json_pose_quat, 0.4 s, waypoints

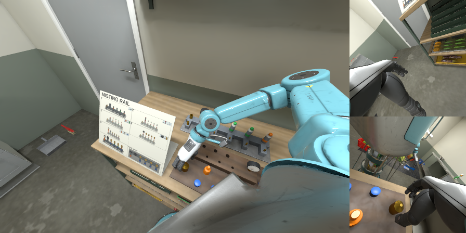R 278 -191 929, 0 0 -100, -11 99 0, 60, tips 15 9 124, 24 84 125, 6 84 125. L 150 400 754, 0 0 -100, -100 0 0, 96, tips 15 12 123, 21 -106 124, 4 -106 125. Base. Head -30 46. Camera 115 -40 1438, 61 -35 -71, -50 -87 0
{"right": {"position": [0.278, -0.191, 0.929], "rotation": [0.002, -0.055, 0.998, 0.000], "gripper": 0.060, "thumb": [0.015, 0.009, 0.124], "index": [0.024, 0.084, 0.125], "middle": [0.006, 0.084, 0.125]}, "left": {"position": [0.150, 0.400, 0.754], "rotation": [0.000, -0.707, 0.707, 0.000], "gripper": 0.096, "thumb": [0.015, 0.012, 0.123], "index": [0.021, -0.106, 0.124], "middle": [0.004, -0.106, 0.125]}, "base": [0.000, 0.000, 0.000], "head": [-0.520, 0.794]}

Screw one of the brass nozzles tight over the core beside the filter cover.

{"right": {"position": [0.278, -0.191, 0.897], "gripper": 0.045, "thumb": [0.015, 0.017, 0.124], "index": [0.024, 0.076, 0.125], "middle": [0.006, 0.076, 0.125]}}
